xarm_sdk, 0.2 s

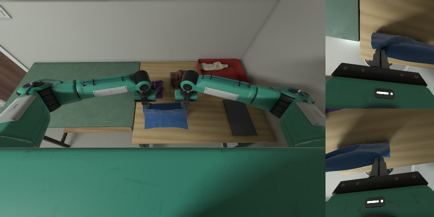R 510 -120 179, 0 0 -100, 1 -100 0, 2. L 509 92 176, -1 1 -100, 1 -100 -1, 2. Base. Head 0 60. Camera 123 0 816, 50 0 -87, 0 -100 0
right.set_servo_cartesian([510.1, -120.1, 179.2, 179.9, -0.2, 0.4])
right.set_gripper_position(18)
left.set_servo_cartesian([509.1, 91.9, 175.8, -179.6, 0.6, 0.8])
left.set_gripper_position(18)
base.move(0.0, 0.0, 0.0)
head.move(0.0, 59.9)

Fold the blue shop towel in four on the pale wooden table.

right.set_servo_cartesian([529.2, -120.2, 163.2, 179.8, -0.4, 0.3])
right.set_gripper_position(0)
left.set_servo_cartesian([527.2, 91.8, 159.8, -179.6, 0.4, 0.8])
left.set_gripper_position(11)
base.move(-0.1, 0.0, 0.0)
head.move(0.0, 60.0)
